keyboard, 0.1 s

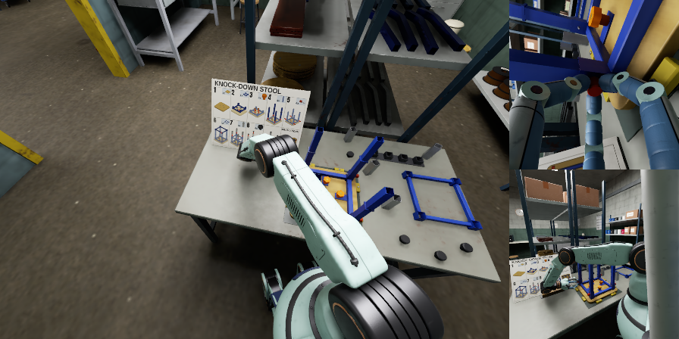R 204 724 498, 97 20 -14, -16 95 28, 12, tips 0 -13 145, 12 7 146, -12 7 146. Base. Camera 783, 0 84 55, 100 0 0

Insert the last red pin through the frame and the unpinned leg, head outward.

> a2 z4 thumb 0 -2 0 index 1 2 0 middle -1 1 0
